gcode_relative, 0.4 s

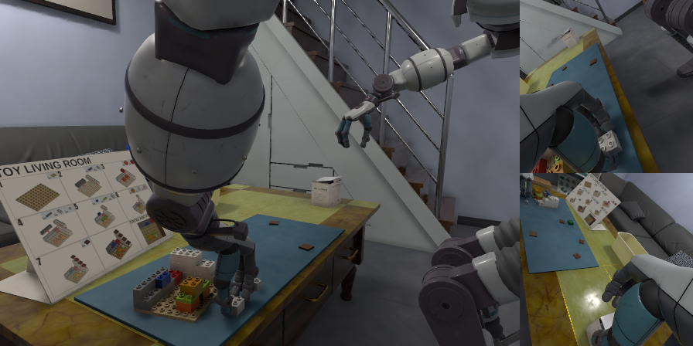R 543 -458 276, 0 0 -100, 70 71 0, 50, tips 22 23 153, 30 93 155, 6 93 154. L 473 400 33, 1 -2 -100, -16 99 -2, 30, tips 22 -33 153, 33 -84 154, 9 -82 155. Camera 105 865 369, 55 -82 -16, -83 -56 1

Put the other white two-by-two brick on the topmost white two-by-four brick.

T1 G91 G1 X0.0 Y0.0 Z0.0 A0.0 B0.0 C0.0 S49.6
T2 G91 G1 X0.0 Y0.0 Z0.0 A0.0 B0.0 C0.0 S14.4
T2 M100 (thumb) 0.5 -3.3 -0.7
T2 M100 (index) 0.1 -0.6 -0.3
T2 M100 (middle) 0.1 0.6 -0.5
